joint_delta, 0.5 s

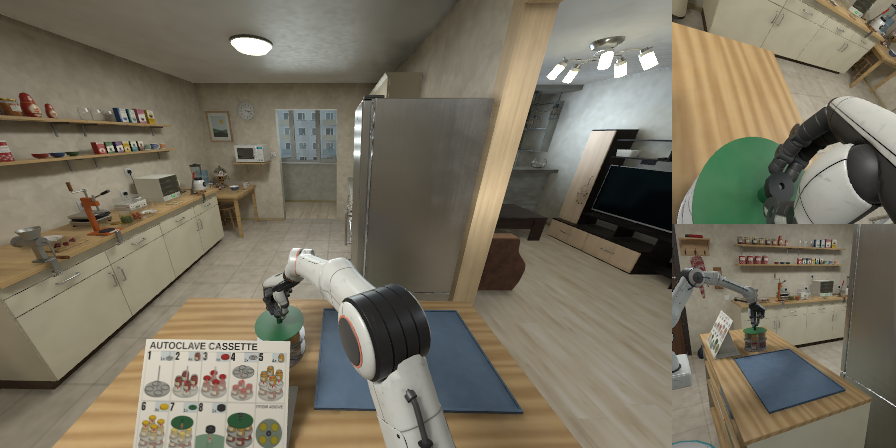R joints -25 33 79 13 42 -49, 698 374 200, -1 0 -100, 68 74 -1, 27, tips 20 42 176, 34 88 178, 10 91 177, -14 58 84, -30 57 76. Torso joints 574. Base. Camera 36 159 819, 93 0 -37, 0 -100 0

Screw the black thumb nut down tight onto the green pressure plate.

R452469549216423999485t504526492i497485495m499485494r499503495l499502496 B500500500
